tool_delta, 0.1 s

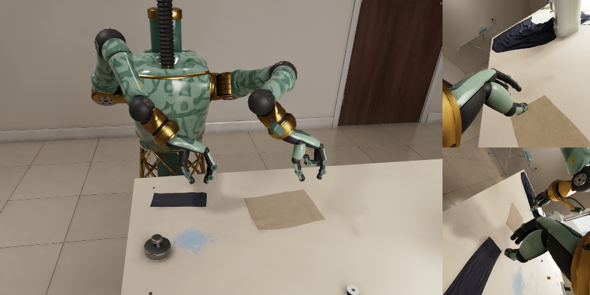R -42 443 684, 16 96 -24, 99 -15 2, 21, tips 13 23 104, 18 56 105, 3 56 105. L 209 421 669, 13 94 -30, -97 5 -26, 15, tips 11 -20 104, 18 -59 105, 5 -37 58. Camera 505, 1 47 88, 100 -2 0

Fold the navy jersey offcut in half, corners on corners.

R503496516507512498500t500500500i500500500m500500500 L500500500t500500500i500500500m500500500
